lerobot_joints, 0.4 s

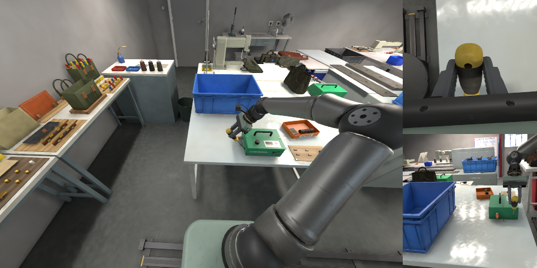R joints 54 41 56 102 0 54 -95, 539 0 164, 1 55 -83, 100 -1 0, 33. Torso joints 451. Base. Camera 13 152 703, 69 2 -72, 2 -100 0
{"j1.pos": 54.0, "j2.pos": 41.3, "j3.pos": 55.9, "j4.pos": 102.2, "j5.pos": 0.5, "j6.pos": 54.4, "j7.pos": -94.6, "grip.pos": 30, "t1.pos": 450.8, "forward.pos": 0.0, "left.pos": 0.0, "turn_left.pos": 0.0}

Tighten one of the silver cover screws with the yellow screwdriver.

{"j1.pos": 51.3, "j2.pos": 33.8, "j3.pos": 51.8, "j4.pos": 99.9, "j5.pos": -5.9, "j6.pos": 58.9, "j7.pos": -90.6, "grip.pos": 28, "t1.pos": 450.7, "forward.pos": 0.0, "left.pos": -0.1, "turn_left.pos": 0.0}
